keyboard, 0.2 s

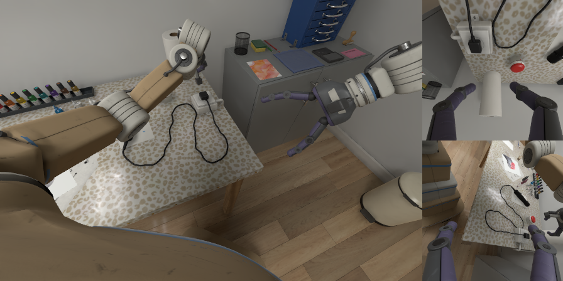R 169 328 288, -71 70 8, -44 -52 73, 126, tips 0 -74 146, 0 74 147. L -85 392 615, -18 79 59, -92 7 -38, 62, tips 0 40 146, 0 -39 147. Camera 595, 0 81 59, 100 0 0

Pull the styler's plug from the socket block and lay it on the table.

L> d30 r14 w20 q1
